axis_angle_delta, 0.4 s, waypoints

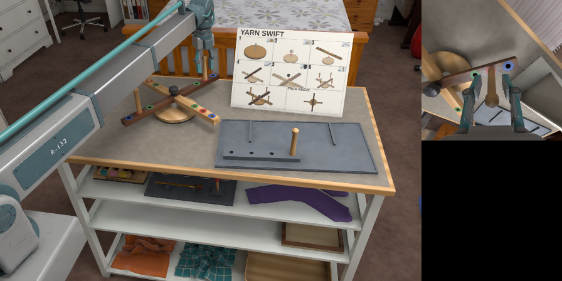R 949 -251 133, 0 0 -100, 64 -77 0, 42. Base. Camera -293 -534 778, 76 17 -62, 18 -98 -4

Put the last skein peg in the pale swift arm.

position: -11.4 -11.1 0.9
